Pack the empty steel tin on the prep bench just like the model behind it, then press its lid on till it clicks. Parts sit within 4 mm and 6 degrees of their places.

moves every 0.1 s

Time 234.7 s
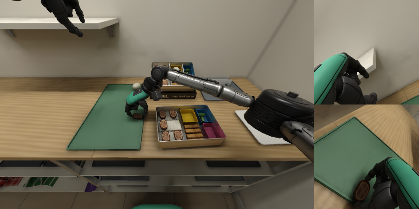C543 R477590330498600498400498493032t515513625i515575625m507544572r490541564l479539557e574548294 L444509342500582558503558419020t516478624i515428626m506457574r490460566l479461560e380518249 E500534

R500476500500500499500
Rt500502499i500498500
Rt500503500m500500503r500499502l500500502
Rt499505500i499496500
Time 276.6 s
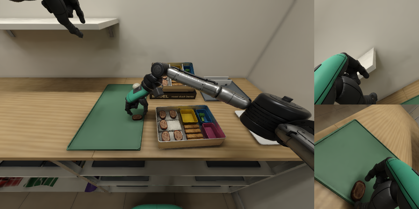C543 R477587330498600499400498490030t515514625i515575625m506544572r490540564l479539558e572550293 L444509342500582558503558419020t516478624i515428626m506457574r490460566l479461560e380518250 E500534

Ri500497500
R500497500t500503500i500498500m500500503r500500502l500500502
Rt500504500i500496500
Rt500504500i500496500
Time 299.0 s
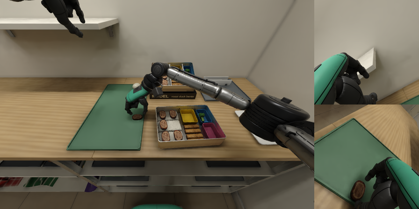C543 R477588331499600499400499492029t515516625i515576625m506544571r490540563l478539557e572552293 L444509342500582558503558419020t516478624i515428626m506457574r490460566l479461560e380518250 E500534

R500487499500500499500t500503500i500498500
Rt500503500i500497500m500500503r500500503l500500503
Rt500505500i500495500
Rt500505500i500495500
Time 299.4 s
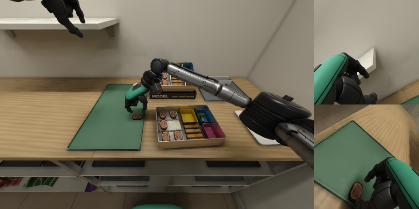C543 R477586331499600499400499492023t515520625i515572625m506544574r490540566l478539560e572550294 L444509342500582558503558419020t516478624i515428626m506457574r490460566l479461560e380518249 E500534

Rt500505500i500495500m500500501
Rt500505500i500495500
Rt500505500i500495500
Rt500505500i500495500
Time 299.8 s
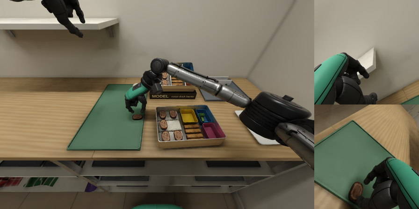C543 R477586331499600499400499492015t515526625i515567626m506544574r490540566l478539560e572550294 L444509342500582558503558419020t516478624i515428626m506457574r490460566l479461560e380518250 E500534

R500498500t499505500i500494500
R500494500t499505500i500494500
R500489500t500505500i501494500
R500484499t500505500i501494500
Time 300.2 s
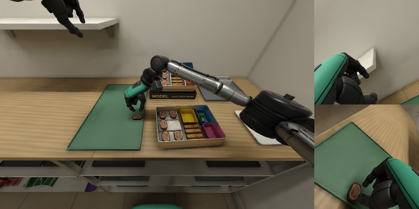C543 R477583331499600499400499492005t515532625i516560626m506544574r490540566l478539560e572549294 L444509342500582558503558419020t516478624i515428626m506457574r490460566l479461560e380518250 E500534

R499484500t500497500i499505500
R497490500t500490500i499512500
R496497500t500484500i499518500
Rt500482500i500519500
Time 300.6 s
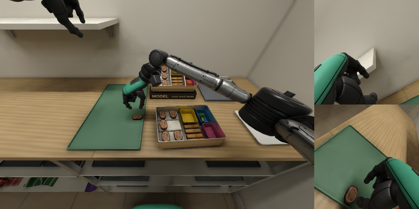C543 R476579331499600499400499492022t515521625i515573626m506544574r490540566l478539560e571548294 L444509342500582558503558419020t516478624i515428626m506457574r490460566l479461560e380518250 E500534

Rt500484500i500516500
hold
hold
hold
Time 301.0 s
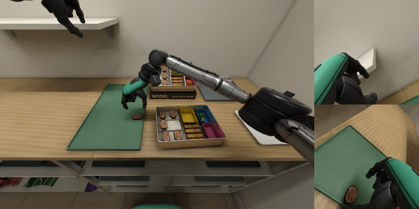C543 R476579331499600499400499492042t515508625i515585626m506544574r490540566l478539560e570548294 L444509342500582558503558419020t516478624i515428626m506457574r490460566l479461560e380518250 E500534

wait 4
R500500500
R502505500500500501500
R504512500
R504519500500500501500
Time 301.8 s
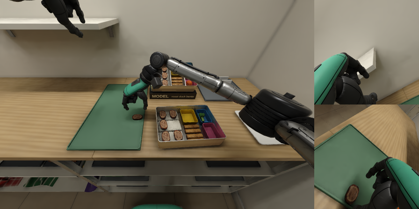C543 R477582331498600499400498492042t515508625i515585626m506544574r490540566l478539560e572549294 L444509342500582558503558419020t516478624i515428626m506457574r490460566l479461560e380518250 E500534

R501522499
R500524499
R500523500
R500519500
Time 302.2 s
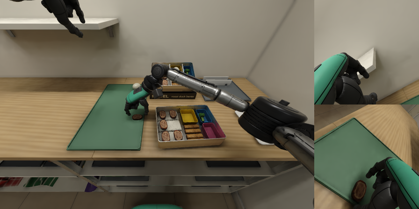C543 R477591331498600499400498492042t515508625i515585626m506544574r490540566l478539560e572554293 L444509342500582558503558419020t516478624i515428626m506457574r490460566l479461560e380518250 E500534

R500513499
R500506499
R500502500
hold
Ri500500499
